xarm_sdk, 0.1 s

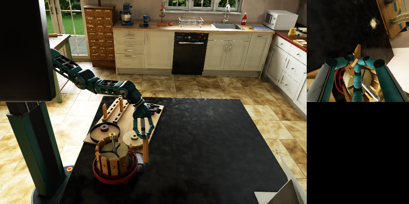R 751 -219 245, 23 -54 -81, -71 -66 24, 5, tips 0 -19 153, 6 3 149, -6 3 148. Base. Camera 977 -1010 952, -19 83 -53, 97 24 2
arm.set_servo_cartesian([750.5, -219.2, 244.5, 163.3, -32.1, -37.7])
arm.set_gripper_position(29)
arm.move_thumb(0.0, -19.1, 153.3)
arm.move_index(5.8, 3.3, 149.1)
arm.move_middle(-5.7, 3.3, 148.3)
base.move(0.0, 0.0, 0.0)

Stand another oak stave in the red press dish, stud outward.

arm.set_servo_cartesian([725.6, -244.2, 230.0, 175.4, -22.4, -63.9])
arm.set_gripper_position(141)
arm.move_thumb(0.0, 14.6, 132.1)
arm.move_index(-20.2, -12.7, 124.1)
arm.move_middle(19.3, -12.7, 124.3)
